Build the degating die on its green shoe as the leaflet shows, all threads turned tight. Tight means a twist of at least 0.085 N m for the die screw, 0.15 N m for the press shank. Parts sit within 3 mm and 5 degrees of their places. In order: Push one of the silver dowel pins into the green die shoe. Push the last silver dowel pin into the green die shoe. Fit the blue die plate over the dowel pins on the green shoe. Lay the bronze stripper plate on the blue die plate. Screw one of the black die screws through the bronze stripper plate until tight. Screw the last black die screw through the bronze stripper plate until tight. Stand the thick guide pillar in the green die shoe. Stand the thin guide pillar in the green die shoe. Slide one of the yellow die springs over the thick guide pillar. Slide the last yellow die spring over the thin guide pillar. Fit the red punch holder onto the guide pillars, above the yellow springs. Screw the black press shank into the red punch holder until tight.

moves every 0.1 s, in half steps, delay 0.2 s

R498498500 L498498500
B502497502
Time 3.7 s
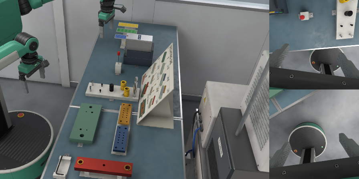C539 R403709503500600501463500407110e344666433 L478696608500600500462500408110e437653691

B506490506
B511480511
R498502494 B517470517
B523461522
B527454526
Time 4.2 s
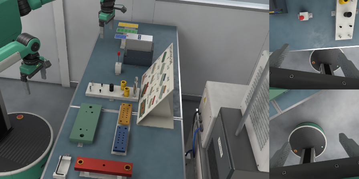C539 R406708500500600500465500406110e348666428 L479697607500600499464499407110e436653688

B530449529
B533446532
B534443533
B534443533
B534444532
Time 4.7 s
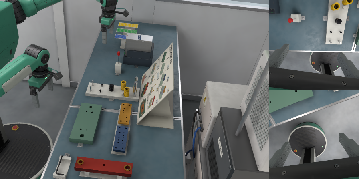C539 R423709477499600501476500403110e374666399 L482696592500600500475500403110e429653668

B531448530
B527453527
B524459524
B520467519
B514476513
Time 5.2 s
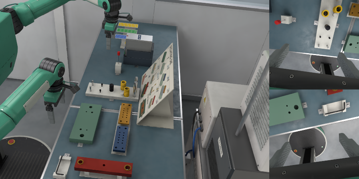C539 R440709458499600501487501401110e400666375 L486696578500600500486500401110e426653649

B508486508
hold
hold
hold
hold
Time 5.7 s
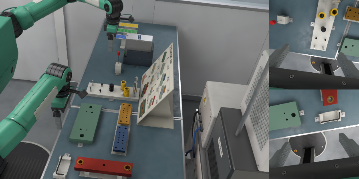C539 R444709454499600501489501401110e407666370 L488696575500600500489500401110e425653644

hold
hold
hold
hold
hold
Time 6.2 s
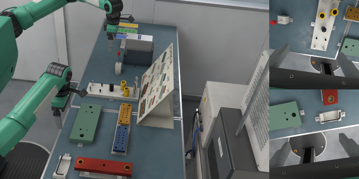C539 R444709454499600501489500401110e407666370 L488696576500600500489500401110e425653644

hold
R504502510500508500500 L484514491500500500490
R511506524500518500495 L468530485500500500472
R517508539500528500500 L453548480
R520510547500534498496 L443560476500498500483
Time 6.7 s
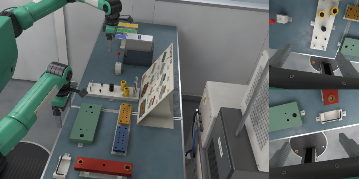C539 R445710457499600501483500401105e409666372 L485700574500600500489500401082e425654645

R522512551500536498500 L437568470
R524512549500538500497 L435568468500500500486
R524512549500538500500 L435570470e500520504
R524512551500538498496 L435570470500500500482e502518502
R522510551500538498500 L441570472e506520498
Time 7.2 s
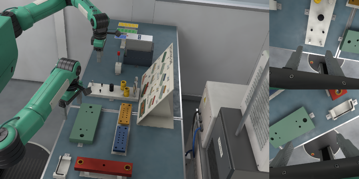C539 R452713470499600500451500413098e421666383 L469718567500600500489500401052e423661648

R522510549500536498500 L447568474500498500493
R519510541500530498500e527496537 L463556483
R515508533502524498496 L478540489
R515506533502522498500 L490522494
R519510539500522500497
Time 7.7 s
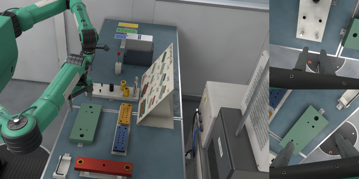C539 R458716482500600500427500431090e429666394 L458734561500600500490500400027e425666647

R524514551500526500500 L498498500
R530518561500532498497
R528520561500536498500
R524520555500538498496
R521520545500538498500
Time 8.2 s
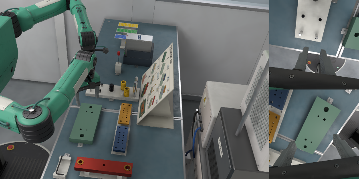C539 R464720495500600500413500450084e435667405 L457735561500600500490500400027e425666647

R519520539502538498497
R515520531502538498500
R511522526500538498500
R507522518500536500500
R506520512502534500500
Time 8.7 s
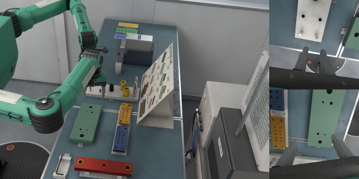C539 R470726507500600500401500487077e440670419 L457735561500600500490500400027e425666647

R502514504502528498500
R498510502500520498500e502502506
R498504500e502498506
R498500498500502500500e500500500
R498498498
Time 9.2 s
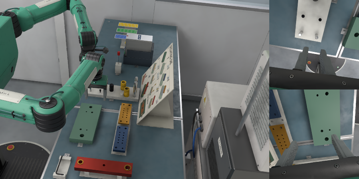C539 R471730509500600500400500509077e441672421 L457735561500600500490500400027e425666647

hold
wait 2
R496496498 L496496498
R494496496 L496496496
hold
hold
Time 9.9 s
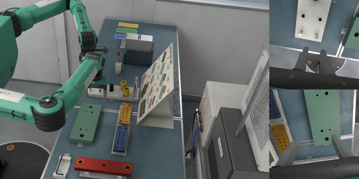C539 R471730509500600500400500509077e441672421 L457735561500600500490500400027e425666647

hold
R511504484 L500518496
R525512469 L504540494500502500500
R542522451 L506560492
R552528440500502500500 L508572490
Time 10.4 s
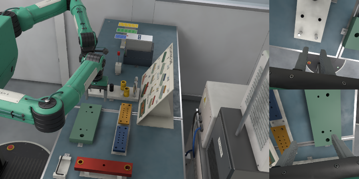C539 R472731507500600500400500509077e441672420 L457737561500600500490500400027e425667647

R556530432 L504572492
R558530430 L502562496e515522484
R556530432 L498544498500502498500
R556534432 L498530498
R556538434 L498516500
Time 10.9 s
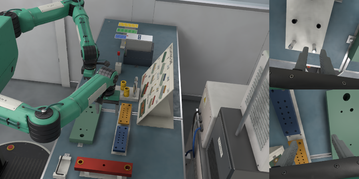C539 R488739491500600500401500510077e438676412 L459755559500600500489500401027e429674644

R552540438 L498504500500500500474
R540538451
R527536467
R515532480
R506528488
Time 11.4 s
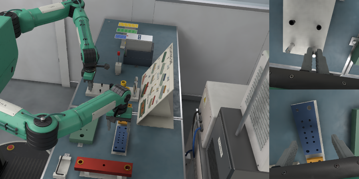C539 R502751475500600500401500510077e437683409 L459758559500600500488500401009e429676643

R502516494
L498498498
hold
hold
L498476498
L498454496
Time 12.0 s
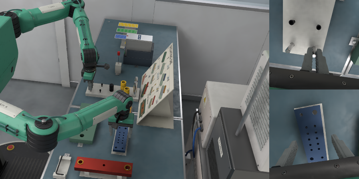C539 R503755474500600500401500510077e437685410 L459758559500600500488500401009e429676643

L496448488
L495456474
L496462448
L493468426e550482442
L493472408
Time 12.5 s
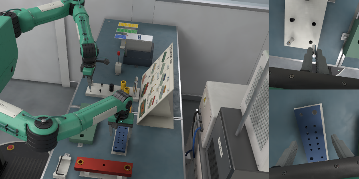C539 R503755474500600500401500510077e437685410 L459748555500600500489500401009e430672642

L491478398
L490484394
L490488396e553496402
L492488396
L492488396
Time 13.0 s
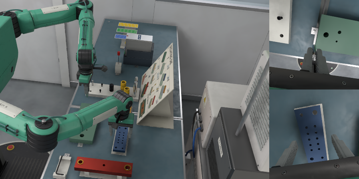C539 R503755474500600500401500510077e437685410 L457743530500600500488500401009e445670623

L490492396
L492494396500500498500e530500395
L491498398e523502397
L491502402e515506400
Re504502506 L491510418
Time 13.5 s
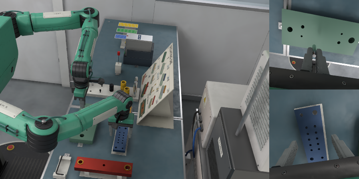C539 R503755473500600500401500510077e437684410 L455741499500600501489501401009e457669590

L494516440
L497516464
L497522482
L498514494
hold
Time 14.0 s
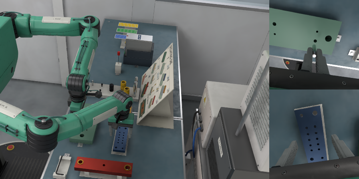C539 R503755473500600500401500510077e437684410 L454745484500600500489500401009e458671576

hold
L498498502
hold
hold
hold
L498498504
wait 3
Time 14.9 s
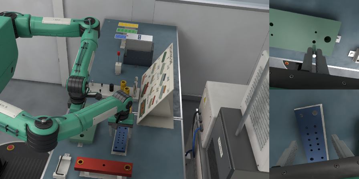C539 R503755473500600500401500510077e437684410 L454746484500600500488500401009e458672575

L498516500
L498532500
L498532500
L500524500
L498520502
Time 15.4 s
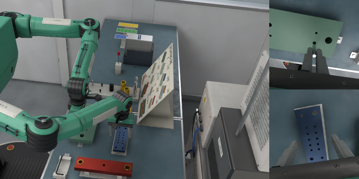C539 R503755473500600500401500510077e437684410 L454750484500600500488500401009e458675575

L498518502
L498514502
hold
hold
hold
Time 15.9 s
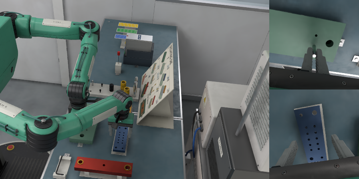C539 R503755473500600500401500510077e437684410 L455754484500600500488500401009e458677574

L498498500
hold
hold
hold
L498498500500500498511
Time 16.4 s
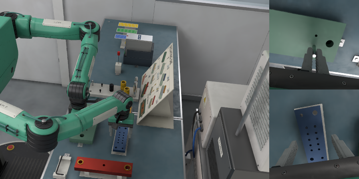C539 R503755473500600500401500510077e437684410 L455754484500600500488500401009e458677574

hold
hold
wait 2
L498492502
L498484502
L498476502
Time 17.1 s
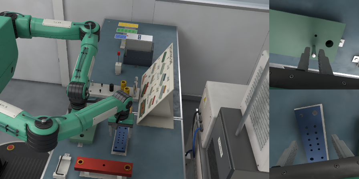C539 R503755473500600500401500510077e437684410 L455754484501600500488500401020e458677574

L498472502
L498480502
hold
hold
L498498500500498502481
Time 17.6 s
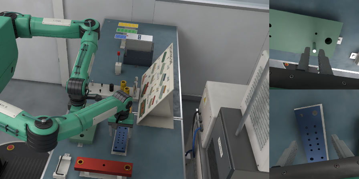C539 R503755473500600500401500510077e437684410 L454749484501600500488500401020e458675575

L498498500
L498498500500500500500
hold
L498504502
L500514502
L500522502
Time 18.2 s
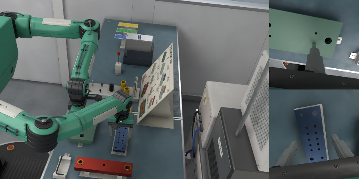C539 R503755473500600500401500510077e437684410 L454749484500600500489500401000e458675575

L498530502
L498542504500500500500
L498548504
L500546504
hold
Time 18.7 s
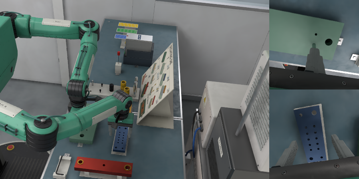C539 R503755474500600500401500510077e437684410 L455752484501600500489500401000e458678575

hold
hold
L498510502e500500498
L498490504e500490500
L498472514e502482514
